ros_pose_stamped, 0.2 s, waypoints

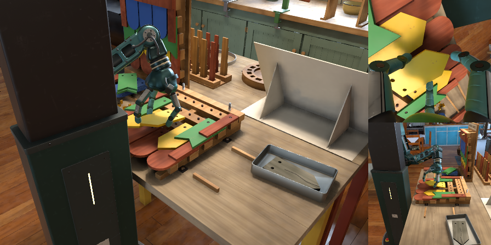R -29 -280 96, -3 33 -95, 80 58 17, 89, tips 0 -51 152, 50 29 153, -43 25 154. Base. Camera -787 204 633, 66 -53 -53, -62 -79 1
pose: {position: {x: -0.0295, y: -0.2796, z: 0.0956}, orientation: {x: -0.438, y: -0.883, z: -0.141, w: 0.087}}
gripper: {position: 0.0889}
thumb: {thumb_x: 0.0000, thumb_y: -0.0508, thumb_z: 0.1522}
index: {index_x: 0.0505, index_y: 0.0291, index_z: 0.1527}
middle: {middle_x: -0.0426, middle_y: 0.0246, middle_z: 0.1539}
base: {forward: 0.0000, left: 0.0000, turn_left: 0.000}

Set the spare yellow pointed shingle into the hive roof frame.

pose: {position: {x: -0.0282, y: -0.2796, z: 0.0907}, orientation: {x: -0.440, y: -0.881, z: -0.155, w: 0.083}}
gripper: {position: 0.0741}
thumb: {thumb_x: 0.0000, thumb_y: -0.0331, thumb_z: 0.1494}
index: {index_x: 0.0507, index_y: 0.0293, index_z: 0.1528}
middle: {middle_x: -0.0234, middle_y: 0.0139, middle_z: 0.1502}
